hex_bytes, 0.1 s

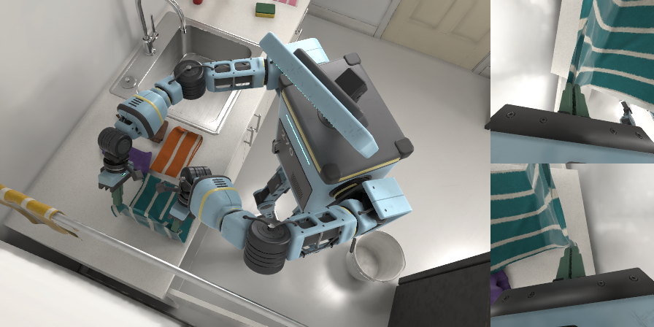R -320 1080 371, -9 83 -55, -33 -54 -77, 2. L -136 1100 298, -32 85 -43, 33 52 79, 3. Base. Camera 2173, 7 90 43, 100 -7 0

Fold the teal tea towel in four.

7FD75B7EA800800800FF08008977EC7CC80A80BFCE800800800
